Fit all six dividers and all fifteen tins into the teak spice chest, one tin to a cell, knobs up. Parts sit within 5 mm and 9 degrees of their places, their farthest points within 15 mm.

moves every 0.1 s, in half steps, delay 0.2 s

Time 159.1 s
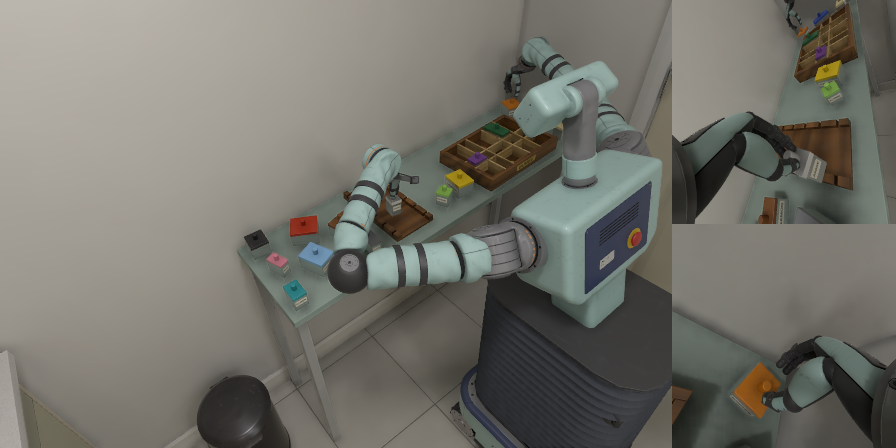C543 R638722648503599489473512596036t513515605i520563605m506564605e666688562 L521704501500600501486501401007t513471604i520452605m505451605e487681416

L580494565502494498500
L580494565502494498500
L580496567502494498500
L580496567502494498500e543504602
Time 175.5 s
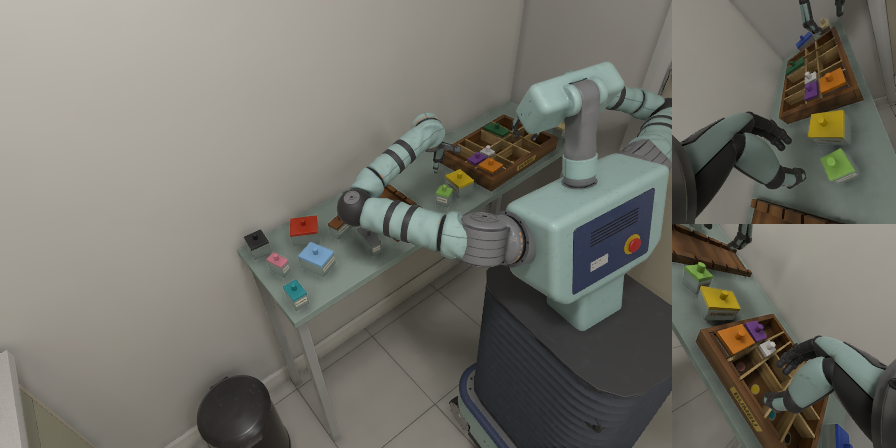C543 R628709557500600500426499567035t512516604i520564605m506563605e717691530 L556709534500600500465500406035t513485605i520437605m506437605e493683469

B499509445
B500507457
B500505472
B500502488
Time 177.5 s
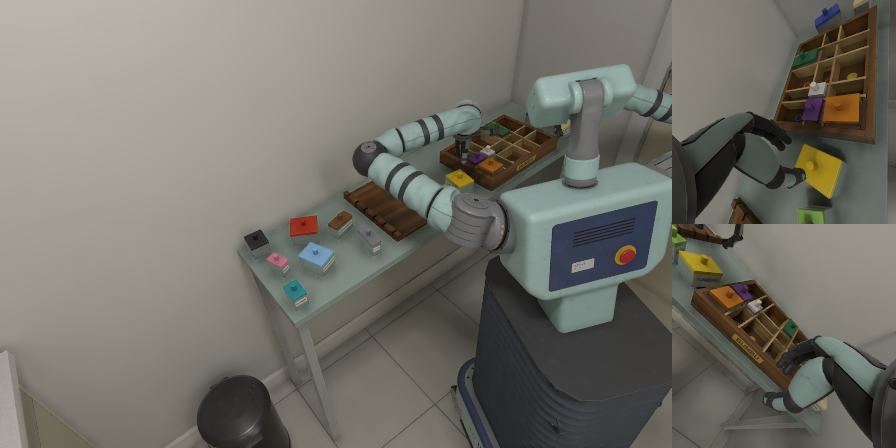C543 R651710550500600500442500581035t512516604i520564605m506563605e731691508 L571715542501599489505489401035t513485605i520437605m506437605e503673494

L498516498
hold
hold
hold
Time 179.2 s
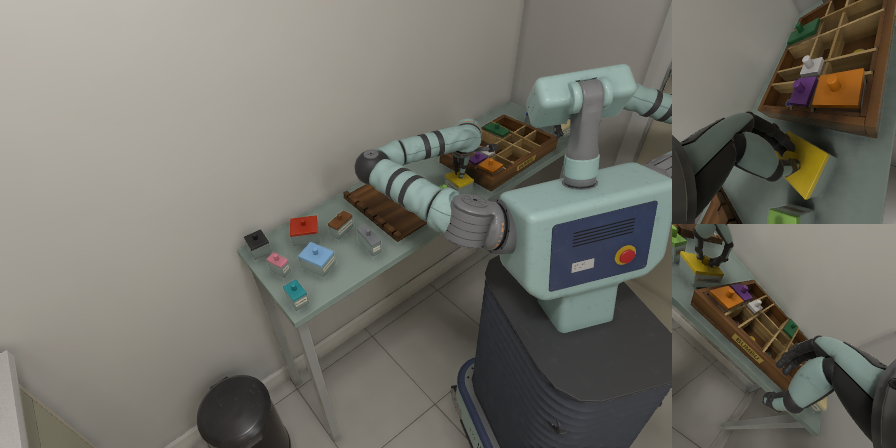C543 R651710550500600500442500581035t512516604i520564605m506563605e731691508 L571728542502599488510488401008t513471604i519450605m505449604e503680495

hold
R502496498
R514492502 Lt500493498m500505498
R530488506 L501496496502500502500
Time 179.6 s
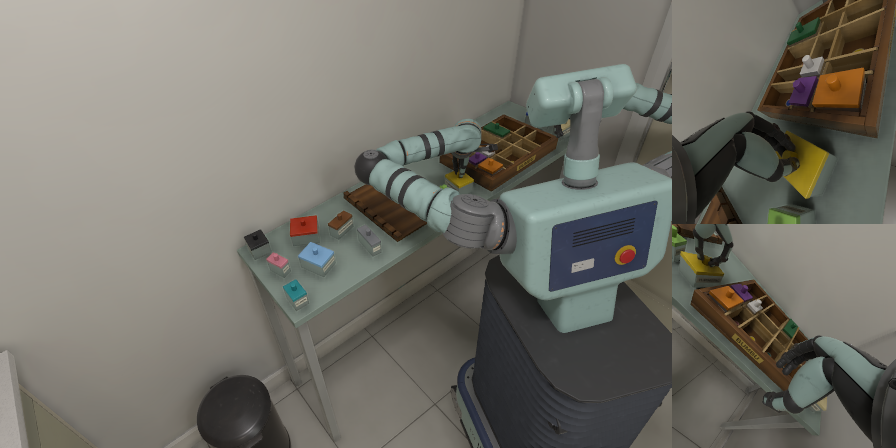C543 R651710550500600500442500581035t512516604i520564605m506563605e731691508 L571728542502599488510488401008t513471603i520451604m506449605e503680495

R551490511
R567494515e526506457 L500494498i500503499
R570496517e521516460 L500492498
R566498517500502498500e514522470 L498490498
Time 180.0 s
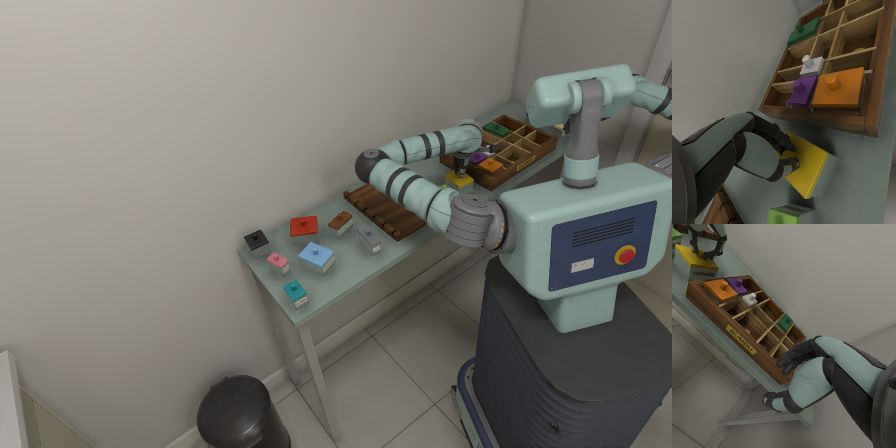C543 R662708553499600500442499581035t512516604i520564605m506563605e736690500 L571728542501599488510488401008t513470603i520451604m506449605e503680495

R551500511e507518481 L498474498
R533504506 L500454498
R516502502 L504428501500504500500
L510410503500510500500t500491497i499503499m499506498
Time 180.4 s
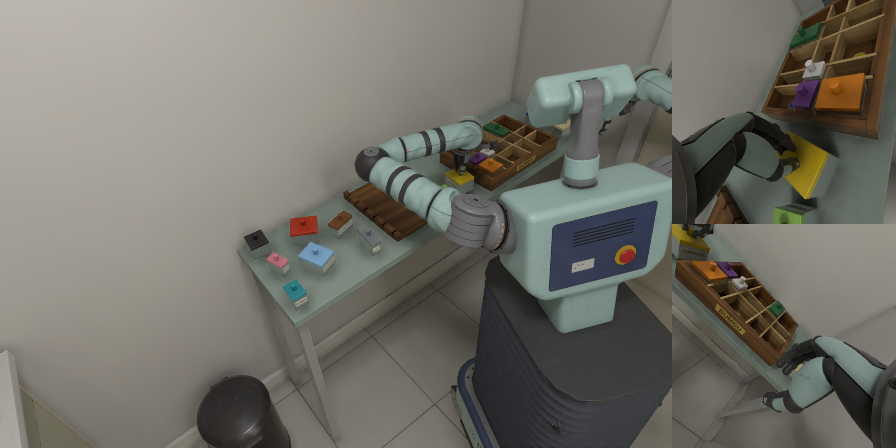C543 R673709557500600500442500582035t512516604i520564605m506563605e739695494 L571723542501599488510488401007t513470604i520452604m506449605e503676495

L523412509502520500500t500490497i499504499e515468508
L536426515502528498500t500488496m499507497e522488517
L542454519502534498500t500489496i499504499
L542480521504536501500i499505499m500508497
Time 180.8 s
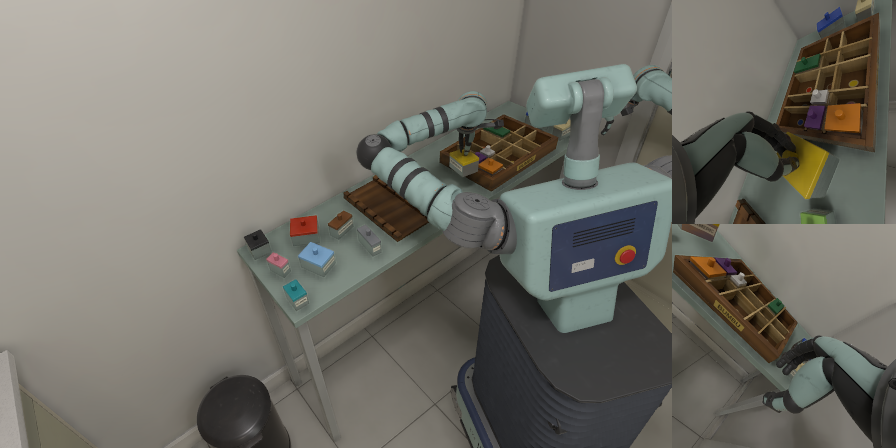C543 R674709557500600500443500582035t512516604i520564605m506563605e739695494 L576705545499599489495489401006t513469603i520452604m505449605e507668497

L542494519504536499500
L542498519504536499500
L542498519504536499500
L544498520502536498500
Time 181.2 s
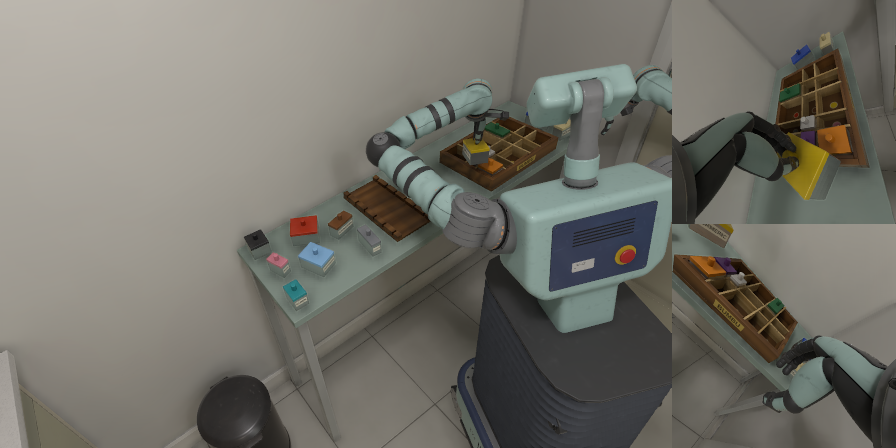C543 R674709557500600500443500582035t512516604i520564605m506563605e739695494 L586703550497600492468491406006t513469603i520453605m505449605e513673502

L542500519502536498500
L542500519504536497500
L542500519504536497500
L542498519502536498500
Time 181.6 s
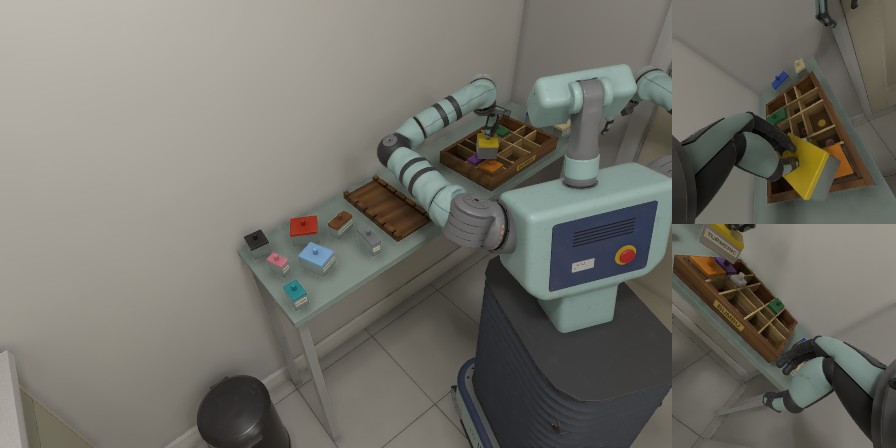C543 R674709557500600500443500582035t512516604i520564605m506563605e739695494 L596703555496600495443493418006t513469603i520453605m506449605e520679507

L542498517502536498500
L542498519502536496500
L542498519502536496500
L542498519504536497500
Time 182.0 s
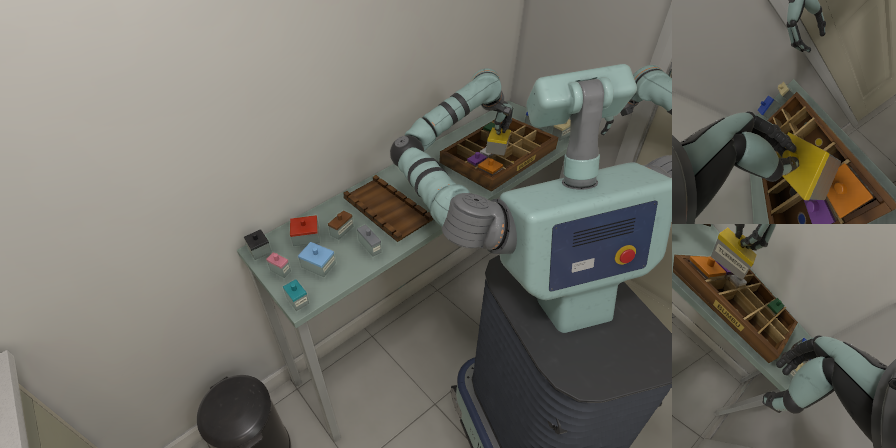C543 R674709557500600500443500582035t512516604i520564605m506563605e739695494 L605704560496600497422495437006t513469603i520453605m506449605e530683511

L540502517504536499500
L536506517502532498500
L532516514502528498500
L527526511502524498500
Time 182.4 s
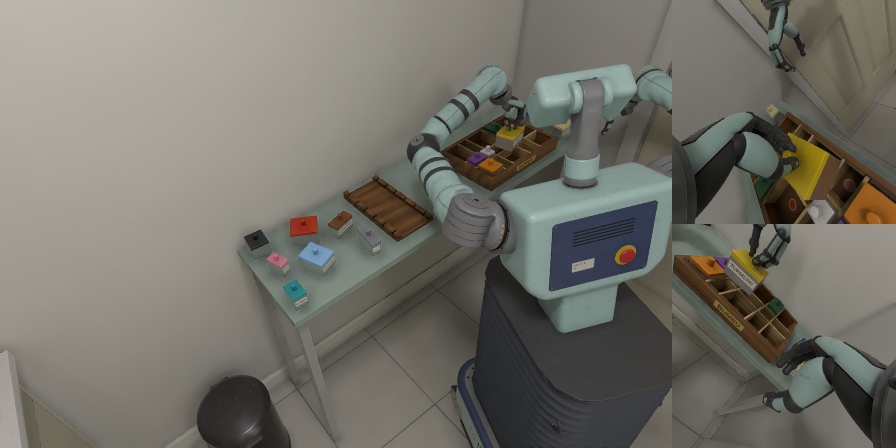C543 R674709557500600500443500582035t512516604i520564605m506563605e739694494 L615705565497600499408497460006t513469603i520453605m506449605e542685514

L513526506500514498500
L502520500
L499510496
hold
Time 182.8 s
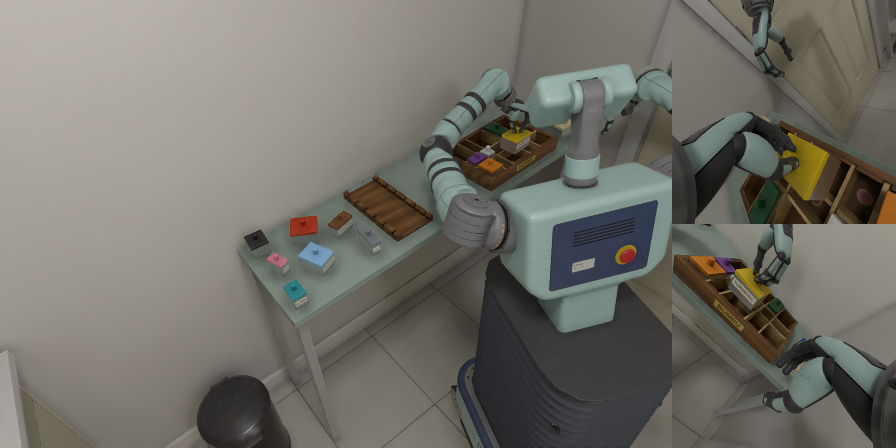C543 R674709557500600500443500582035t512516604i520564605m506563605e739694494 L619711568498600499404498472006t513469603i520453605m506449605e547688515

L498496498502500500500
hold
hold
hold
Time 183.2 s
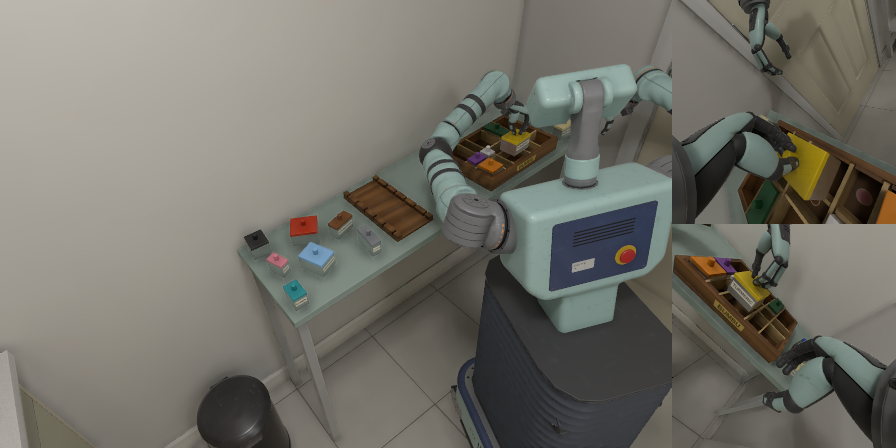C543 R674709557500600500443500582035t512516604i520564605m506563605e739695494 L619711568498600500404498472006t513469603i520453605m506449605e547689515

hold
Lt500490497m499509496
R499494496 L497496496
hold
hold
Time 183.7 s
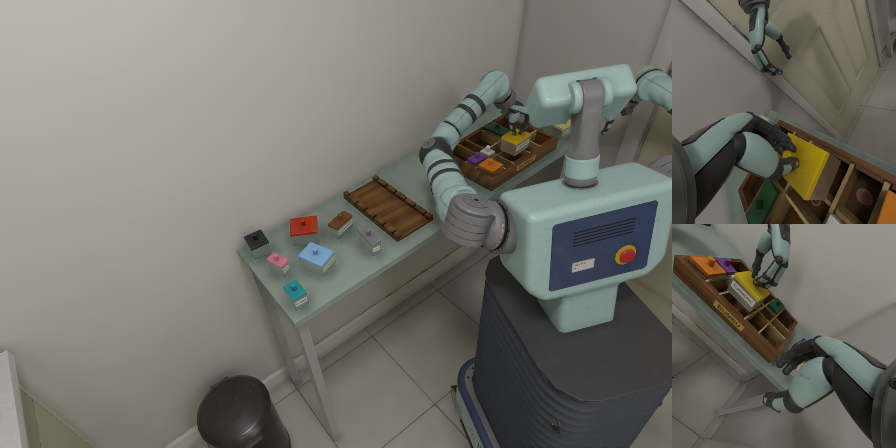C543 R674709557500600500443500582035t512516604i520564605m506563605e739694494 L619711568498600500404498472006t513470604i520453605m505450605e547689515

hold
L499508496500504498500
L499518494498508498500
L499518496498508498500
